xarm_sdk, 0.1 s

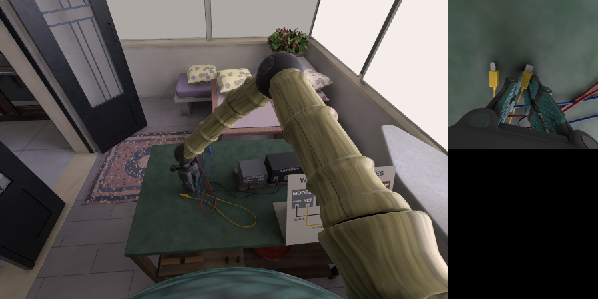R 729 20 18, 0 0 -100, 79 -61 0, 16. Base. Head -12 45. Camera 128 -17 851, 69 -15 -71, -21 -98 0
arm.set_servo_cartesian([728.9, 19.6, 17.9, 179.9, -0.1, 52.4])
arm.set_gripper_position(125)
base.move(0.0, 0.0, 0.0)
head.move(-12.1, 45.1)

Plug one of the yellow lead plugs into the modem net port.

arm.set_servo_cartesian([729.9, 18.5, 13.2, 179.5, -0.3, 52.4])
arm.set_gripper_position(93)
